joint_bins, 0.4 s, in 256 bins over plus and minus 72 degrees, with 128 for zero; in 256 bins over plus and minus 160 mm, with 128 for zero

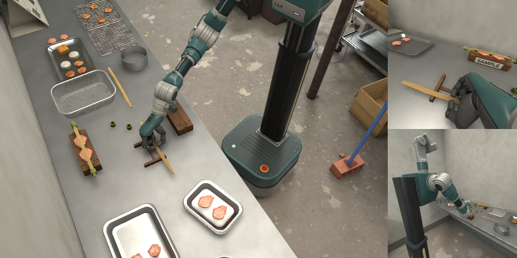R joints 29 16 -28 65 22 -41 46, 675 -104 13, 14 44 -89, 95 -31 -1, 1, tips 18 34 107, 19 56 109, 6 43 69, -10 40 61, -21 39 55. Torso joints 802. Base. Camera 1119 529 1134, -43 -42 -80, -69 72 -1

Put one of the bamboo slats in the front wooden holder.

127 130 129 134 128 123 129 0 128 128 128 128 128 128 128 128 126 128 128 128 127 129 126 128 128 128 128
